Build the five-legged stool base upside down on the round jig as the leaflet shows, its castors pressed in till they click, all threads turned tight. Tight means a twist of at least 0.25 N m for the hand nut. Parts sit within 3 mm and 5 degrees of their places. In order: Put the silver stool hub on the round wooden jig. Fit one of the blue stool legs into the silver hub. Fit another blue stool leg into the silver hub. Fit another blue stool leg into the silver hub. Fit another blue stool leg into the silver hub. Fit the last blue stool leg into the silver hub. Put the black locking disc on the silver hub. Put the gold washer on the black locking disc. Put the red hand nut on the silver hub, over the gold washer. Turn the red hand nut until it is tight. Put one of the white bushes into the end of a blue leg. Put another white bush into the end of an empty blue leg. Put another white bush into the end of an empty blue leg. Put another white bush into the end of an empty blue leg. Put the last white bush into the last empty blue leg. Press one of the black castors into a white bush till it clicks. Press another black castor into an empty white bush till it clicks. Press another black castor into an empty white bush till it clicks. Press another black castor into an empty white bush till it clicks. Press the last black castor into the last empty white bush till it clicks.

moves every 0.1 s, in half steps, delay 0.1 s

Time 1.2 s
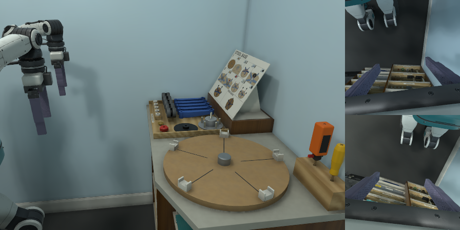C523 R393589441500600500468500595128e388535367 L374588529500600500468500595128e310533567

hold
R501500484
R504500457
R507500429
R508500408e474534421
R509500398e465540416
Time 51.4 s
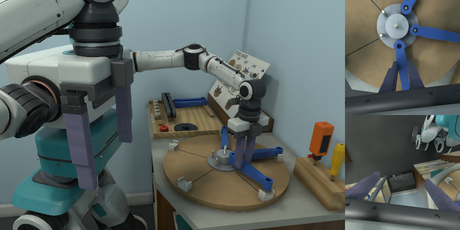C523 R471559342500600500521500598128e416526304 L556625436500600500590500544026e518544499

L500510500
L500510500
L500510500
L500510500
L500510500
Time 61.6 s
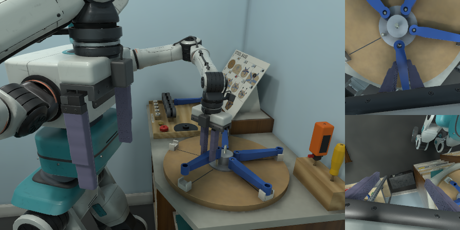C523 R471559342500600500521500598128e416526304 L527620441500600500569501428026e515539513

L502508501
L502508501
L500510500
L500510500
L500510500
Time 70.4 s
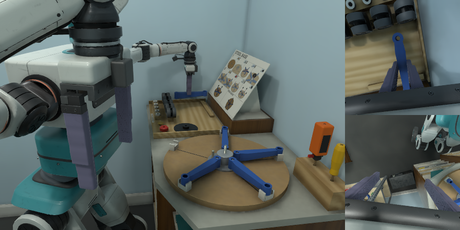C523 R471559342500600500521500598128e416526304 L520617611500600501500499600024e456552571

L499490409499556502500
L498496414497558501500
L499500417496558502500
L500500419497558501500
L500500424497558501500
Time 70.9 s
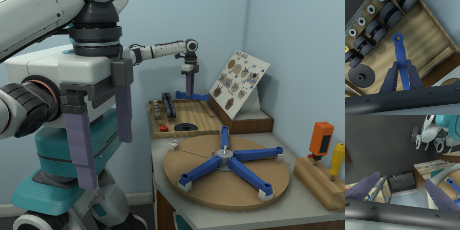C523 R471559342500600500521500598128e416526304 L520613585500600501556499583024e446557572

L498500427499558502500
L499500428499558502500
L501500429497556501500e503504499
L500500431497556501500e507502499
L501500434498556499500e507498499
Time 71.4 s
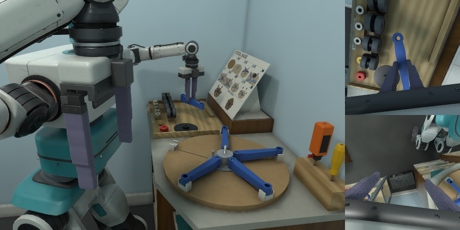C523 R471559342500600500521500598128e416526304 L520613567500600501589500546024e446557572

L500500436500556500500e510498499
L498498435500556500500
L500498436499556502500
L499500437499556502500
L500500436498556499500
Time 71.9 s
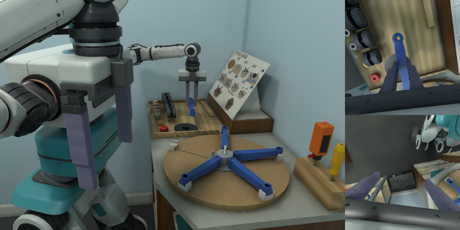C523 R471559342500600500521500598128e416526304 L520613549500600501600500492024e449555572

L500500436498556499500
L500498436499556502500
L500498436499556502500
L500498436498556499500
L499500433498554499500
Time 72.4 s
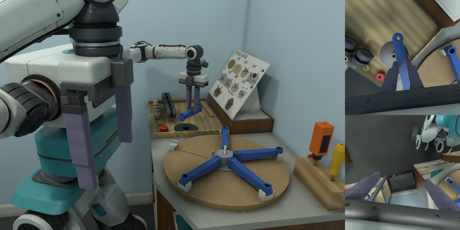C523 R471559342500600500522500598128e416526304 L520613531500600501581501441024e457552571

L499500433500554500500
L500498431500556500500
L500498431500556500500
L499498428500556500500
L501500425497556501500e555474472
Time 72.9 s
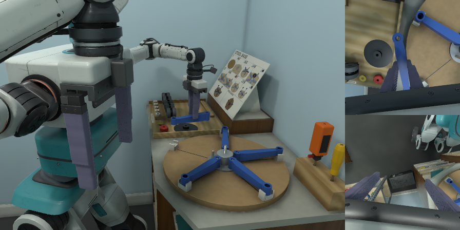C523 R471559342500600500521500598128e416526304 L520613512500600501538501408024e469547567

L501500422497556501500
L500500419500556500500
L498502414500556500500
L500506408498554499500
L500512410498550499500e564482440
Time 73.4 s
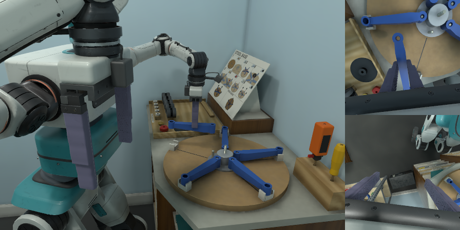C523 R471559342500600500521500598128e416526304 L520613487500600501479501402024e491540553

L500520427500540500500e554488446
L500522447497526501500e536496456
L500514475497512501500
L500502496
hold
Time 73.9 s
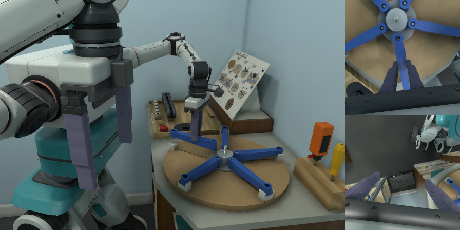C523 R471559342500600500522500598128e416526304 L519618472500600500453500412024e500538544

hold
L500500500
L502504501500502500500
L501506503
L499508502499502497500
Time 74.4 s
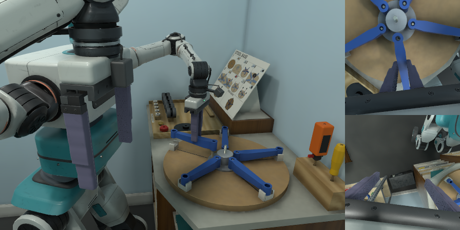C523 R471559342500600500521500598128e416526304 L520618472500600500453500412024e500538544

L500510500
L500510500500500500500
L500510500
L500510500
L500510500
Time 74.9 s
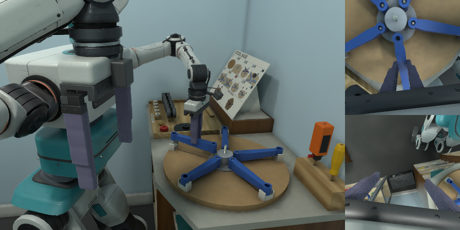C523 R471559342500600500521500598128e416526304 L520621473501600500452500412024e500540544

L500512500
L500512500
L500510500
L500508500
L500510500
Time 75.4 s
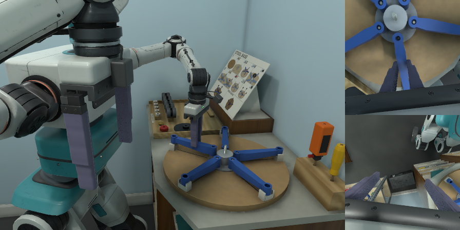C523 R471559342500600500521500598128e416526304 L520624473501600500452500412024e500541544

L500510500
L500510500
L500510500
L500510500
hold
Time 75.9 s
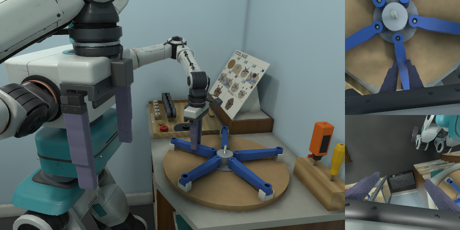C523 R471559342500600500521500598128e416526304 L519628473501600500452500412024e501542543

hold
L500502500500500500520
hold
hold
hold
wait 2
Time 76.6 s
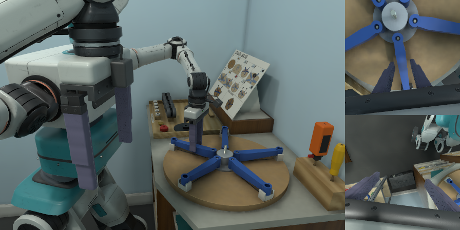C523 R471559342500600500521500598128e416526304 L520628473501600500452500412044e501543543

L500496500
L501466503
L499438511500494500500
L494440543500474500500
L493460577500454500500e439496562
L493484586499446502500e431506564
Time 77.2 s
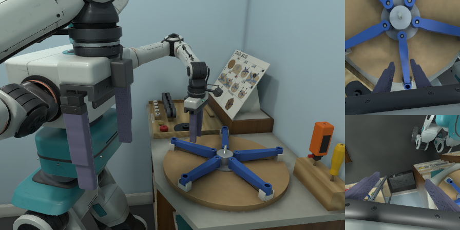C523 R471559342500600500522500598128e416526304 L519618477501600500460500408044e496540548

L492502583501442503500
L492508574502442501500
L493510569502442501500
L494514568502442501500
L495514569502442501500
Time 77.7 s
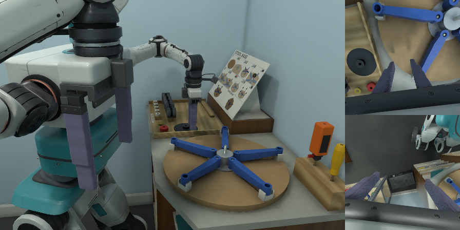C523 R471559342500600500521500598128e416526304 L517617499501600499514499401044e478544563

L494514568500442500500
L494516568500442500500
L493516569502442501500
L493518572502442501500
L492522578500442500500
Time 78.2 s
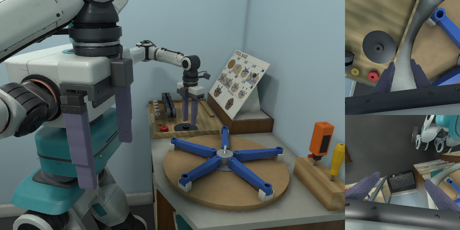C523 R471559342500600500521500598128e416526304 L515621518500600500565500424044e461551570

L493528581501446498500e439522509
L494534570502458501500e456522505
L495536553502472501500
L498522529501486498500
L500508509
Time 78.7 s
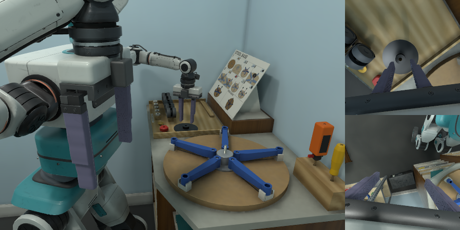C523 R471559342500600500521500598128e416526304 L514630537500600499592500460044e447556572

L500500500502500501500
hold
L500500500500500500500
L500502500
L498516499
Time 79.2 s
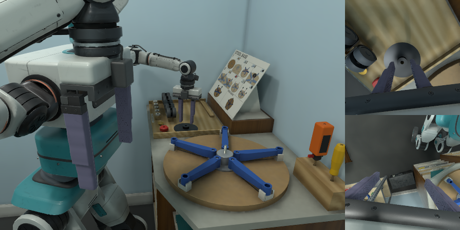C523 R471559342500600500521500598128e416526304 L513631539500600500593500462044e447556572

L498532499
L498534499
L498526499
L500514500
hold
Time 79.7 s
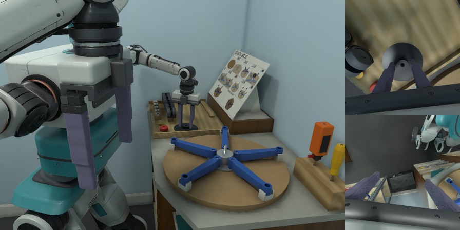C523 R471559342500600500521500598128e416526304 L513638538500600500593500462044e448555572

hold
hold
L500500500498500499460
L500500500500500500460
L500500500500500500460
hold
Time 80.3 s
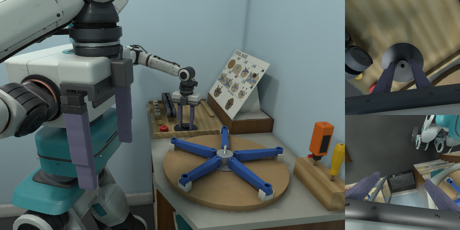C523 R471559342500600500521500598128e416526304 L513638538500600500593500462044e447555572

hold
L500500500500500500468
hold
hold
L500482500
L500448500
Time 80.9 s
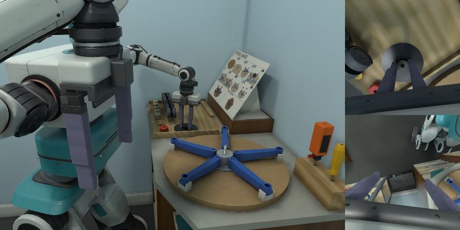C523 R471559342500600500521500598128e416526304 L513638538500600500592499462032e447555572

L508422482500494500500
L522412448500482500500
L536424417500470500500
L543448396500460500500
L546470386500452500500
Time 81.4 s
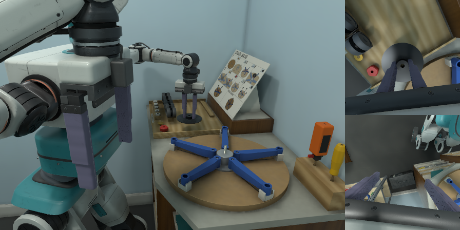C523 R471559342500600500521500598128e416526304 L517620528501600500597499475032e455552571

L548480383500446500500e614454452
L547482384498442499500e611456439
L548482387498440499500e601460431
L546484386498440499500e596466421
L547484384498442499500e586468413
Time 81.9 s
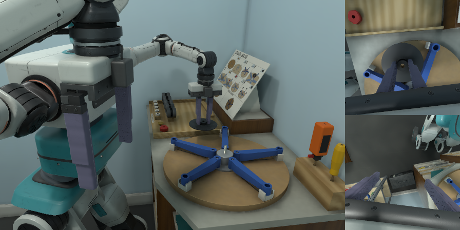C523 R471559342500600500521500598128e416526304 L530614496500600501597500526032e487541557

L548488383498444499500e579474405
L551490382499448497500e572482398
L543500396499458497500e555490407
L533514422498472499500e536498428
L521516455498484499500
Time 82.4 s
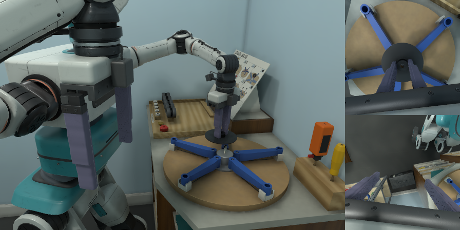C523 R471559342500600500522500598128e416526304 L543612465500600501572499569032e508535530

L510508483
hold
L501498503
hold
hold
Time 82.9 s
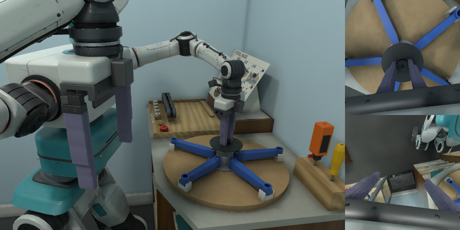C523 R471559342500600500521500598128e416526304 L546614458500600500567500574032e511535524

hold
L499500502
L499504502
L499508502
L500508500
L498508499
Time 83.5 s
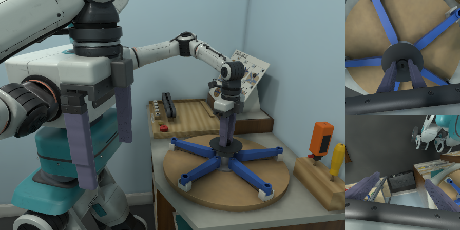C523 R471559342500600500521500598128e416526304 L546616459500600500567500574032e511536524

L500508500
L500510500
L500510500
L500508500
L500508500
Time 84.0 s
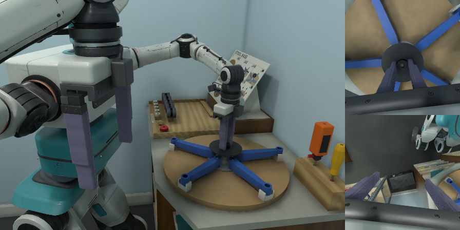C523 R471559342500600500521500598128e416526304 L546619459500600500567500574032e511538524

L500510500
L500510500
L500508500
L500508500
L500508500
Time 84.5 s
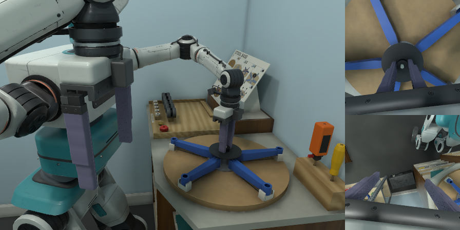C523 R471559342500600500521500598128e416526304 L546622459500600500567500574032e512539524

L500510500
L500506500
hold
hold
L500500500498500499510
hold
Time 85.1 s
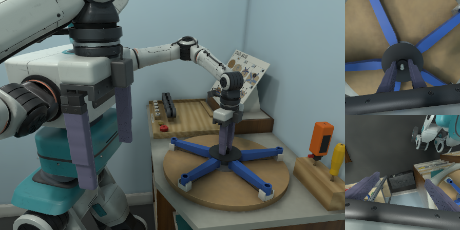C523 R471559342500600500521500598128e416526304 L546624459500600501567499574032e512540523

hold
hold
hold
hold
L499494502
L498466503
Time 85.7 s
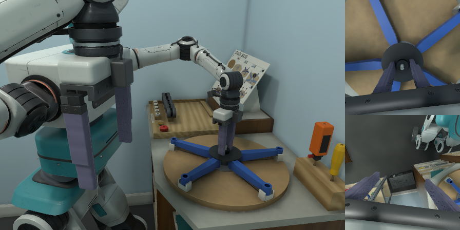C523 R471559342500600500521500598128e416526304 L546624459501600500567500574042e512540524

L495436513500496500500e489466512
L485428547500488500500
L473436584499480502500
L461456605499474502500
L455476612502466501500
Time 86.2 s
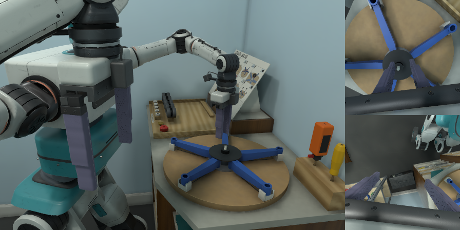C523 R471559342500600500521500598128e416526304 L542609469501600499561500580042e505534535

L449488614502462501500
L445494614501458503500e415522585
L439496611501454503500e404526579
L434496608502454501500
L429496605501454503500
